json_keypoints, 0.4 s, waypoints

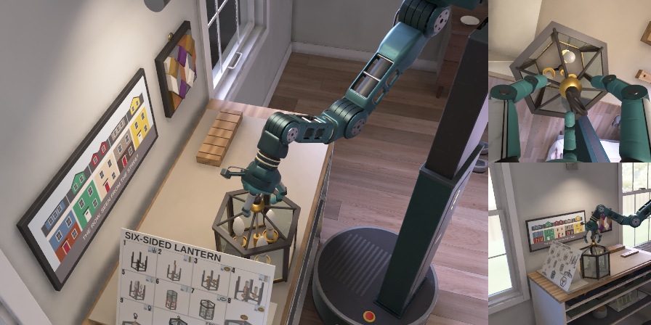R 207 557 1118, 20 -3 -98, 20 -98 8, 77, tips 0 -48 153, 40 23 151, -40 23 152. Base. Camera -331 1200 2116, 47 -52 -71, -76 -64 -3
{"arm": {"points": [183.0, 561.4, 1235.4, 197.7, 604.6, 1114.4, 217.1, 510.1, 1121.7], "thumb": [0.0, -47.6, 152.9], "index": [39.7, 22.9, 151.4], "middle": [-40.4, 23.3, 151.8]}, "base": [0.0, 0.0, 0.000]}

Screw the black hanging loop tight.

{"arm": {"points": [155.5, 562.8, 1236.7, 178.0, 605.4, 1116.1, 209.5, 512.2, 1130.0], "thumb": [0.0, -47.9, 152.5], "index": [42.2, 24.2, 152.3], "middle": [-41.1, 23.7, 152.0]}, "base": [-0.1, 0.0, 0.000]}
